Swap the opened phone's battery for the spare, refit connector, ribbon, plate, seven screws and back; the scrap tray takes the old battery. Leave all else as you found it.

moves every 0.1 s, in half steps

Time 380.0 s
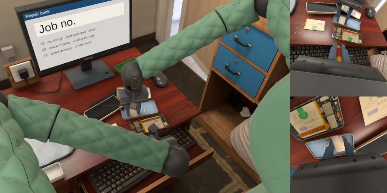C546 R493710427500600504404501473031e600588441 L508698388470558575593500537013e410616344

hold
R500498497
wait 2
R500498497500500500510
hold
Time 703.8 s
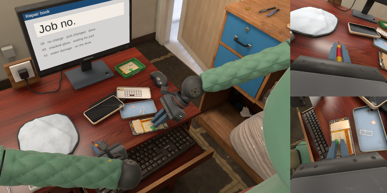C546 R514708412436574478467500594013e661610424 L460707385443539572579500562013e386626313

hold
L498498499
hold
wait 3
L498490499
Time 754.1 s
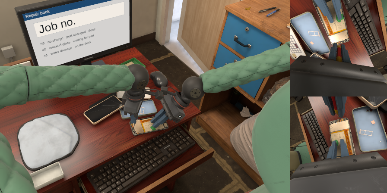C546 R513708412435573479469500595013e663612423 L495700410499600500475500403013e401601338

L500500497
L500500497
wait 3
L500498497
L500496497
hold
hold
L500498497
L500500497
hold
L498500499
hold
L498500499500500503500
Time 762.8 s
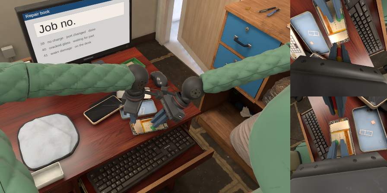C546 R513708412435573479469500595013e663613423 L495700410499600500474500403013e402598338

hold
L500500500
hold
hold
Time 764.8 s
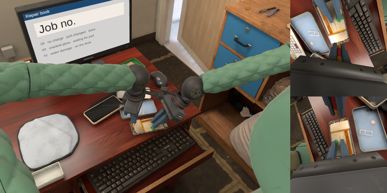C546 R513708412435573479469500595013e663613423 L495700410499600500474500403013e402598339

L498496496
L501498496502500501500
L500500497
hold
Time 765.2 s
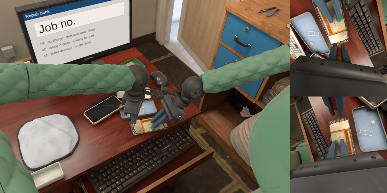C546 R513708412435573479469500595013e663613423 L495700410499600501474500403013e402598338

L498500499499500502500
hold
hold
hold
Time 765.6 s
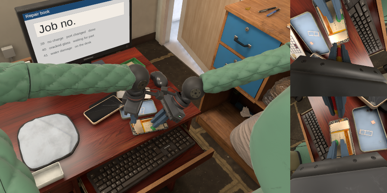C546 R513708412435573479469500595013e663613423 L495700410498600500474499403013e402598339

L498502499502544501500e505500507
L498504499500590500500
L498506499500614500500e509500508
L500506497500616500500
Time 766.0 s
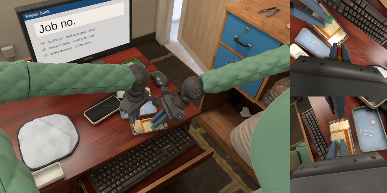C546 R513708412435573479469500595013e663613423 L495700410499600501430500429013e402597339

L500506497502612501500e509500508
L500504497500614500500
L498504499500614500500e506500508
L498504499500616500500
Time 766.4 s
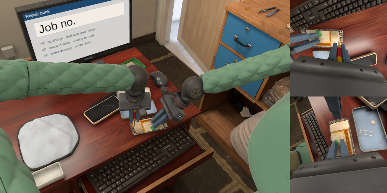C546 R513708412435573479469500595013e663613423 L495700410500600501400500502013e402595339

Re483502507 L500504497502616501500e509498508
L500504497502614501500
L500504497502614501500e511502509
L500504497500612500500
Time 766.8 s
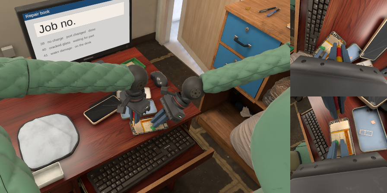C546 R513708412435573479469500595013e663613423 L495700410501600501426500568013e403594339

L500504497500616500500e511502509
L500504497502614501500
L500504497502614501500e508506509
Re488504505 L500504497500614500500
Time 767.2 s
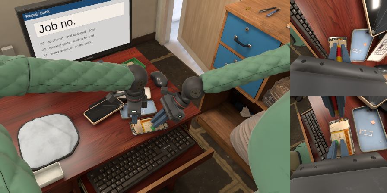C546 R513708412435573479469500595013e663613423 L495700410501600500510500600013e403592340

L500504497500614500500e509506508
Re490510505 L500504497502614501500
L500504497502612501500
L500504497500614500500
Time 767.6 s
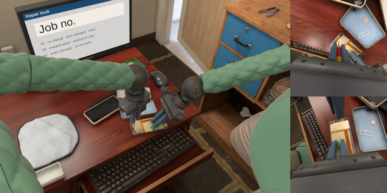C546 R513708412435573479469500595013e663613423 L495700410500600499580501559013e404591341

L498504496500610500500e506508505
L498504496501612498500
L500504497500610500500e505508507
Re483500507 L498504499500572500500
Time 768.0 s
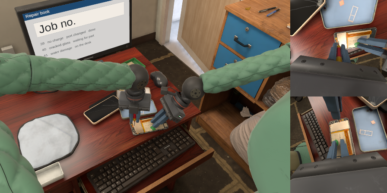C546 R513708412435573479469500595013e663613423 L495700409499600499599500483013e404591341

hold
L500504497
L500504497500500500500
hold
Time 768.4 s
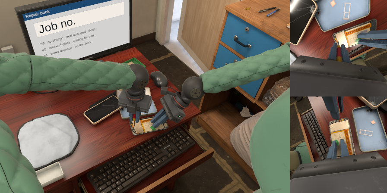C546 R513708412435573479469500595013e663613423 L495700410499600499596500471013e404591341

hold
L500498497
L500494497500492500500e506498505
L500494497500454500500e505498504
L500494497500412500500
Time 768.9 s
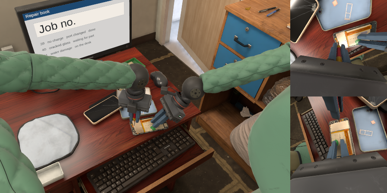C546 R513708412435573479469500595013e663613423 L495700410500600498599500483013e405590341

L500494497501390498500e500510500
L500496497502390501500
L500496497500388500500
L501498498500390500500e500516503
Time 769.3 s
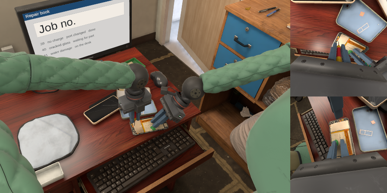C546 R513708412435573479469500595013e663614423 L495699409501600499580500560013e404591340

L498498499500388500500e500512503
Re488506505 L500498500500388500500e503506503
L500500497500388500500
L500498497500386500500e503510503
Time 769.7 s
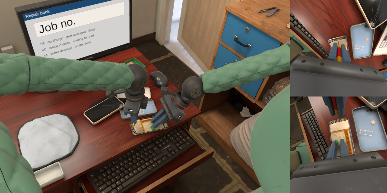C546 R513708412435573479469500595013e663613423 L495700410501600500521500598013e403592340

L498494499500388500500
L500498497500390500500
L500498497500388500500e505510504
Re486504507 L500498500500388500500
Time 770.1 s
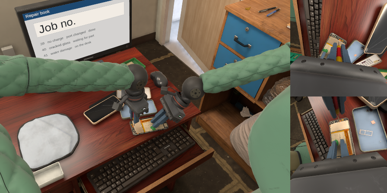C546 R513708412435573479469500595013e663614423 L495700410501600501434500576013e403592339

L500496500500388500500
L498496499500386500500
L498502496501390498500
L498496499501388498500e503516503
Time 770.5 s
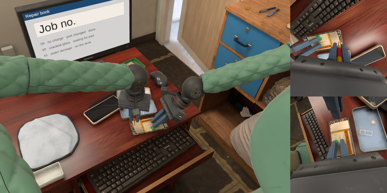C546 R513708412435573479469500595013e663613423 L495699410500600501400500505013e402593339

L498496499500386500500
L500498497500386500500e503514505
Re483500507 L500496497500386500500
L498498496500386500500e503514503
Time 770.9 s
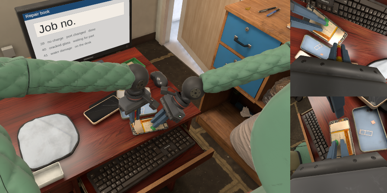C546 R513708412435573479469500595013e662612423 L495699410499600501429500429013e402594339

Re490512505 L498502496498392499500
L498496499500430500500
L500498500500472500500
L501504496
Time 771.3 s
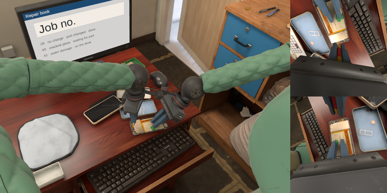C546 R513708412435573479469500595013e663613423 L495699410499600500474500404013e403595339

L500500497502500501500
hold
hold
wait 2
L498500499
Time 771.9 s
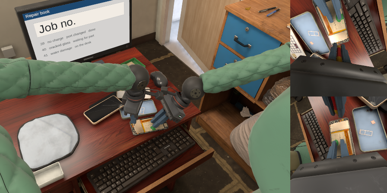C546 R513708412435573479469500595013e663613423 L495700410499600500474500403013e403595339

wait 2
L498498499
L498496499501500498500
L500496497
L500496497500500500500
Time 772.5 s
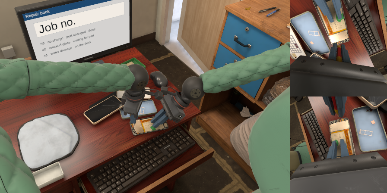C546 R513708412435573479469500595013e663613423 L495700410499600501474501403013e402595339

L501498498
L501500498
hold
L500500497499500502500
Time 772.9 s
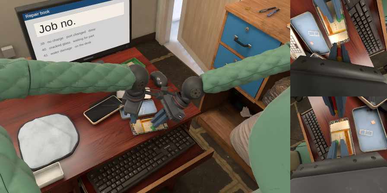C546 R513708412435573479469500595013e663613423 L495700410499600501474500403013e403595339

hold
hold
hold
L498498499501500498500
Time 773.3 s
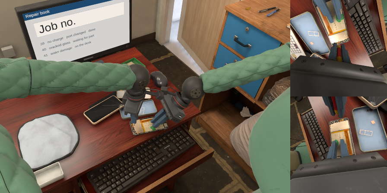C546 R513708412435573479469500595013e663613423 L495700410498600500474499403013e403595340

L497496497
hold
hold
L501498498
L501500498
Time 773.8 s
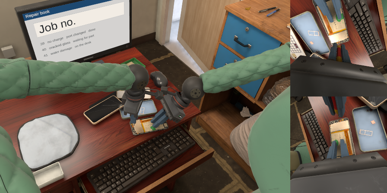C546 R513708412435573479469500595013e663613423 L495700410499600500474500403013e403595339

L500500497
L500500497
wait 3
L500498497
L500496497
L498494499
L497492500
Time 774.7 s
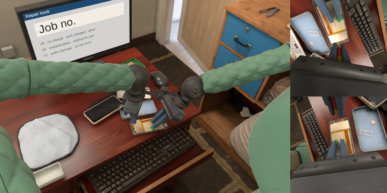C546 R513708412435573479469500595013e663613423 L495700410499600500474500403013e402595339

hold
hold
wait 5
L500498497
L503500497500500497500
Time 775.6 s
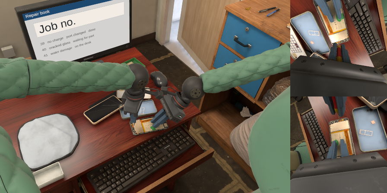C546 R513708412435573479469500595013e663613423 L495699410499600500474500403013e402595339

L503502497
L500502497500500500500
L500500497
hold
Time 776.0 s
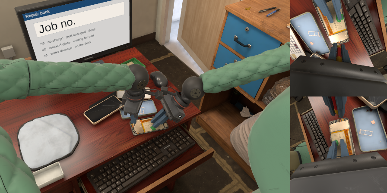C546 R513708412435573479469500595013e663613423 L495700410499600500474500403013e402596339

hold
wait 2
L500502497500544500500
L500504497500590500500e506508508
Re488508505 L500506497500612500500e508502507
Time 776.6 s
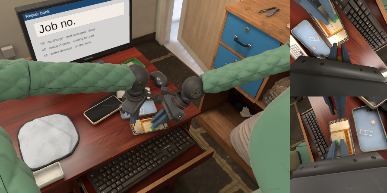C546 R513708412435573479469500595013e663613423 L495700410499600500447500415013e402596339

L500506497500616500500
L500504497500612500500e508506507
L500504497500612500500
L500504497500614500500e509502508
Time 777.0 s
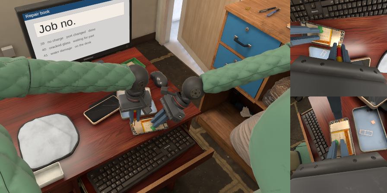C546 R513708412435573479469500595013e663613423 L495700410500600501404500472013e403594340

L500504497500616500500
L500504497500614500500e506502508
Re486500507 L498504499500612500500
L498506499500612500500e509502508
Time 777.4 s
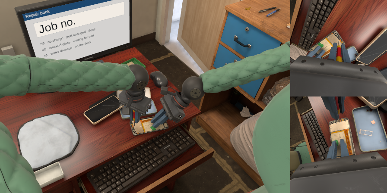C546 R513708412436573479469500595013e662612423 L495700410500600501414500552013e403592340

L500504497500614500500
L500504497502594501500
L497504497500550500500
hold
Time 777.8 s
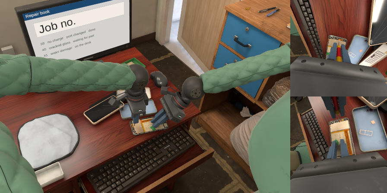C546 R513708412435573479469500595013e663614423 L495700410500600500471500596013e404592340

hold
L498504499502500501500
hold
hold
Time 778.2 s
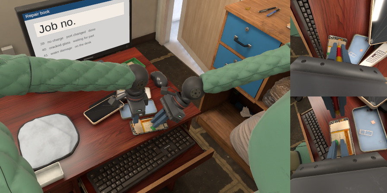C546 R513708412435573479469500595013e663614423 L495700410500600500472500596013e404592340

L497504497501544498500
L497504497501590498500e503506503
L497504497502612501500
L500504497502612501500e509504508
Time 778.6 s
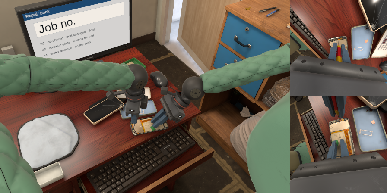C546 R513708412435573479469500595013e663614423 L495700410501600499524500597013e404592340

L498504499502612501500
L498504499500610500500e505508507
L498504499501580498500
L498504499501538498500
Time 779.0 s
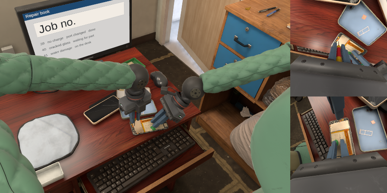C546 R513708412435573479469500595013e662613423 L495700410500600499580501559013e404591341

hold
hold
hold
L498504499502544501500
